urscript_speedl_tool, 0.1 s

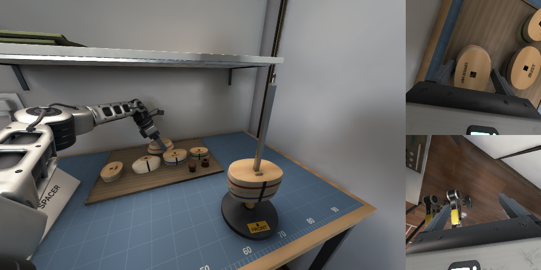R 414 245 -32, 0 100 0, 88 0 -47, 110. L -202 314 592, 39 91 16, 47 -5 -88, 84. Base. Head 28 24. Camera 1105, 0 41 91, 100 0 0

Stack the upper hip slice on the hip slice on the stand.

speedl(in_tool([0.000, 0.000, 0.000, 0.00, 0.00, 0.00]), a=5) # right
rq_move(0) # right
speedl(in_tool([0.064, 0.084, -0.115, 0.19, -0.01, -0.29]), a=5) # left
rq_move(80) # left
set_base([0.000, 0.000, 0.00])
set_head([0.00, 0.00])
